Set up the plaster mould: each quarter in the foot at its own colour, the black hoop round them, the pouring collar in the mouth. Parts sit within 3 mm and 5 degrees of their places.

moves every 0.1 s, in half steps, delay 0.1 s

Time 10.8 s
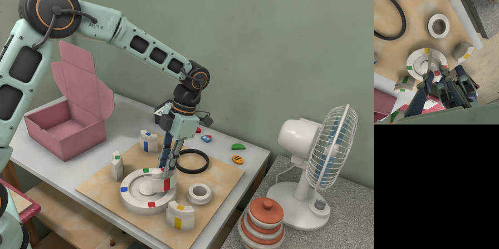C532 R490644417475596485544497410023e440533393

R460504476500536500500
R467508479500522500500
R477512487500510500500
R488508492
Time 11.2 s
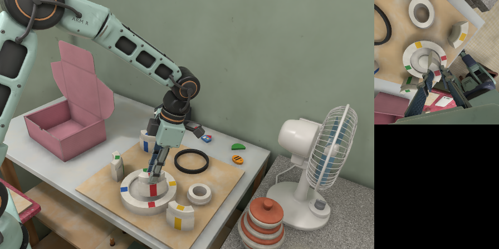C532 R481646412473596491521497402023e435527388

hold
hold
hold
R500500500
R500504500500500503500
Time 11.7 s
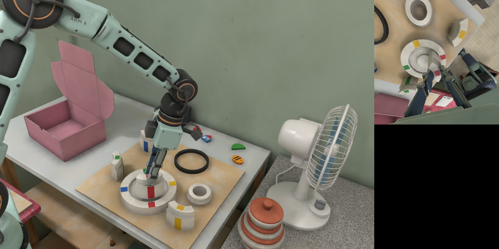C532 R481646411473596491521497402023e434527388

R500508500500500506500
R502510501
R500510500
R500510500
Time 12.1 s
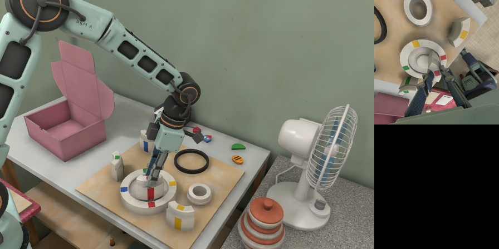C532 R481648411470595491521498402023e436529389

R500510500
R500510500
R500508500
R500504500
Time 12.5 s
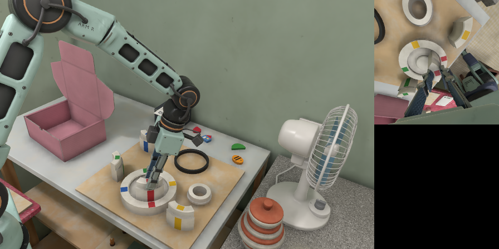C532 R481650411470595491521497402023e437530390

hold
hold
R500500500500500500520
hold
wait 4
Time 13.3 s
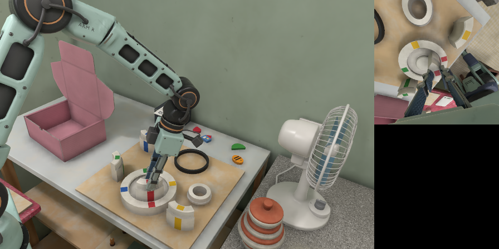C532 R481651411470595491521498402024e437530390

hold
hold
hold
hold
R503484500
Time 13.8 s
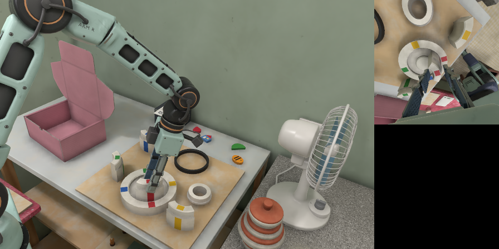C532 R481651411470595491521498402043e437530390

R505470504
R504466514
R500472530500504500500
R496480553500512500500
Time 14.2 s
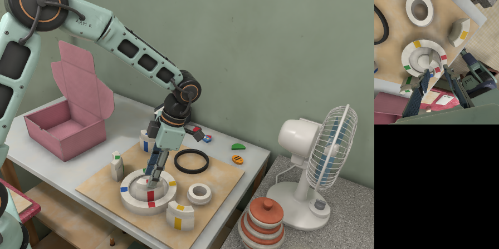C532 R482645413470595492520498402043e436528389

R491490574500520500500
R490498590503528500500
R489500600503536500500
R488502601504540501500
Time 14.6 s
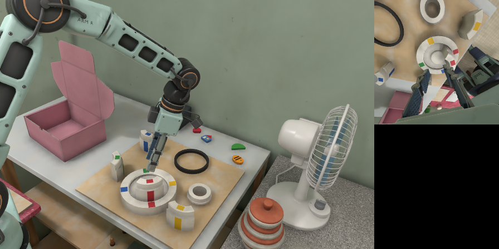C532 R480643430470595497503498400043e435532395

R488504601504540501500e492524536
R487506600503540503500
R487506600503540505500
R489506597503540505500
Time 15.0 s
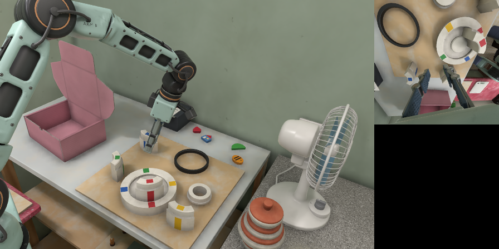C532 R477644453469595508473499404043e435538403

R489508594505536504500
R489510586505528504500
R490512571503518503500
R493514547
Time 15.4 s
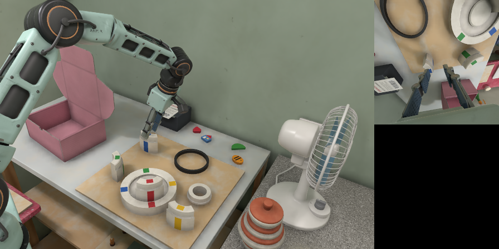C532 R475646472468593516451499413043e435545410

R494516524503504500500
R496510510503502500500
hold
hold
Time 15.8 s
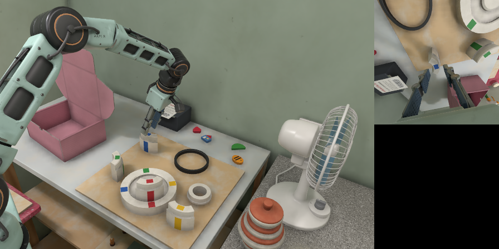C532 R474648477468593518449499414043e435547411

hold
R500512500
R499522502
R497528500
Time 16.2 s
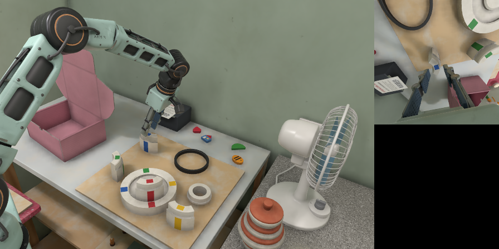C532 R474651477469593518449500414043e435548412

R496526502
R497524503
R497520503
hold
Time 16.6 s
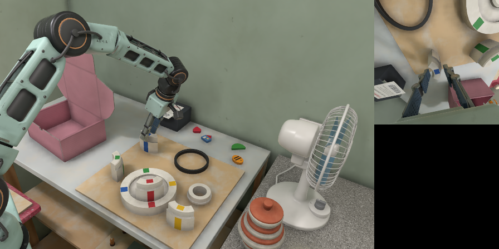C532 R473656478468593518449500414043e436550413

R500502500
R500500500500500500460
R500500500500500500460
R500500500500500500460
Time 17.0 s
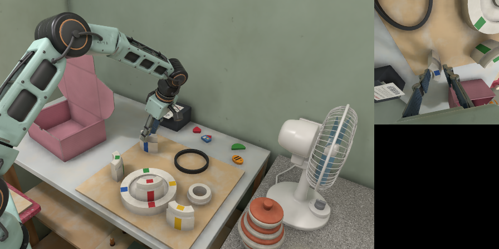C532 R473656478468593518449500414036e436550413

hold
hold
hold
hold
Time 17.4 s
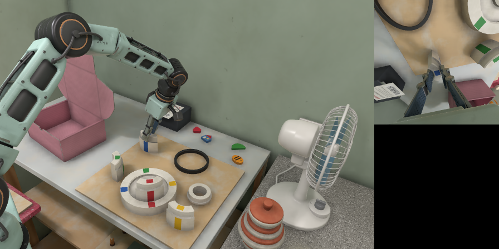C532 R473656477468593518449500414024e436550413

hold
R501482498
R500466494500502500500
R497456473500506500500e480466480
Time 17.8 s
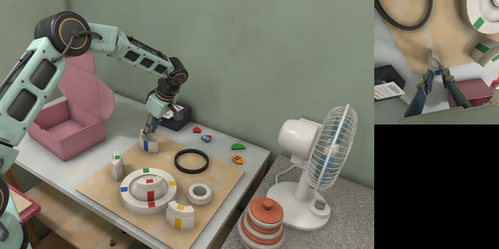C532 R473654477469593518449500414023e436549413

R493458451500514500500
R491464428500528500500
R491472410499540502500
R489480400499544502500
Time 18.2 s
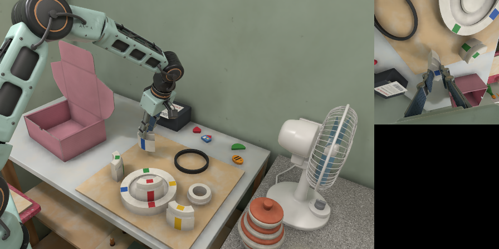C532 R472646465472593524436500423023e430538405

R489488397499546502500
R488494396497548503500
R489496394497548503500
R491496399496546502500
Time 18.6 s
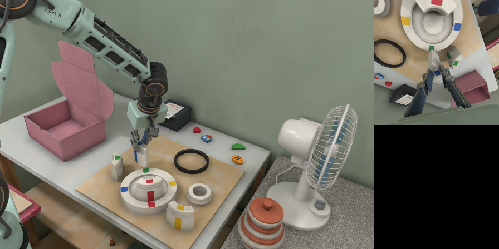C532 R469643440483593533411500455023e422522384

R488498404496542502500
R490502414497534500500
R492506427499522502500
R495510448499510502500
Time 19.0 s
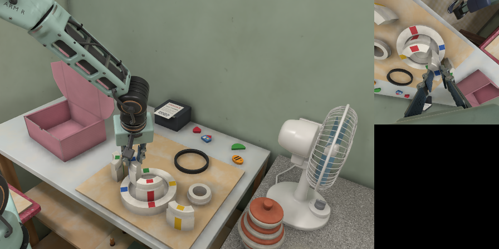C532 R467643421491593535402499479023e418515369

R498514469
R499510486
hold
hold
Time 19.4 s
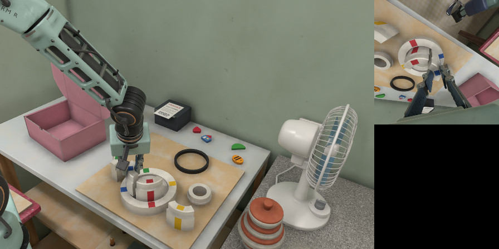C532 R466645417491593535402498480023e418515368

hold
R502502501500502500500
R504504501
R506506502
R507506504
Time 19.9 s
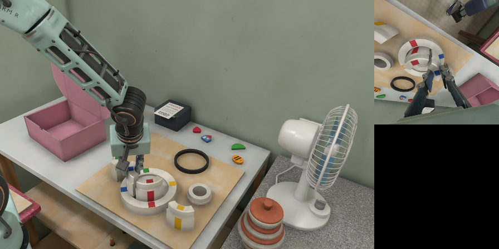C532 R467646417492593535402498481023e418515369

R506508502
R506508500
R503508500502500501500
R500510500
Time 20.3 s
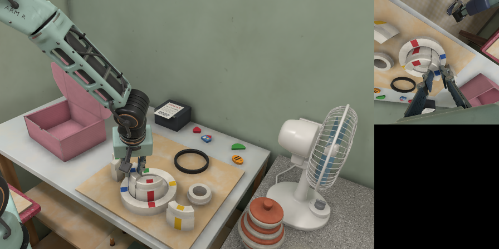C532 R468648418491593535402498481023e420516371

R500510500
R500510500e501504517
R500508500e501504514
hold
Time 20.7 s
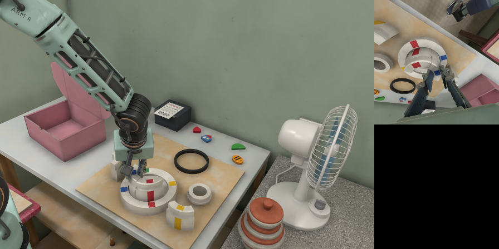C532 R468650418491593535402498481023e421517374

hold
R500500500500500500520
R502498501
hold
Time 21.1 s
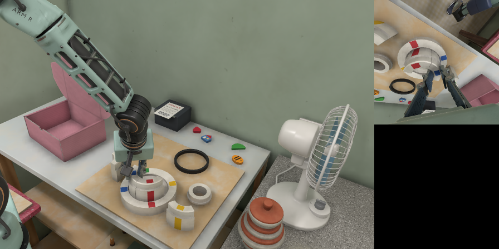C532 R468650418491593535402498480027e421517375

hold
hold
hold
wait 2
R500484497
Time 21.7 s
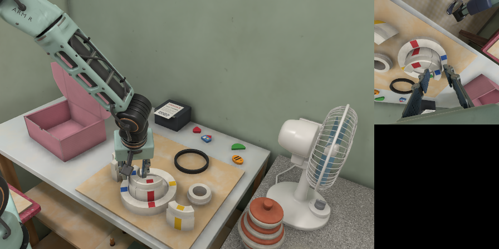C532 R468650418491593535402498480043e421517375

R501468496
R497462500
R488468511497502500500
R475480531496504499500
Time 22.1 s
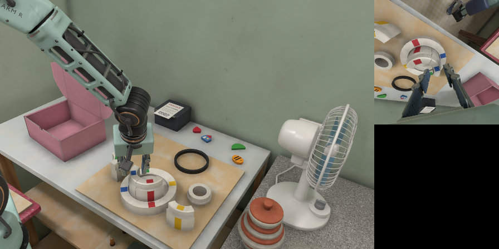C532 R468644418491593535402498481043e417515368

R461490551494506498500
R449502567490510496500
R444508576489512498500
R448516571491510498500
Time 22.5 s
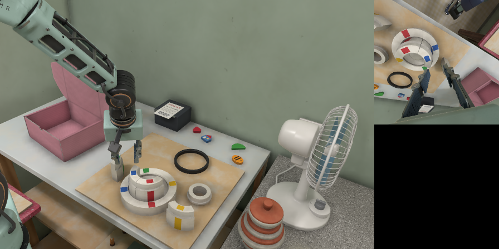C532 R459642430495595530401499486043e412515370

R456520560494508498500
R471522539496506499500
R487522521
R496514507
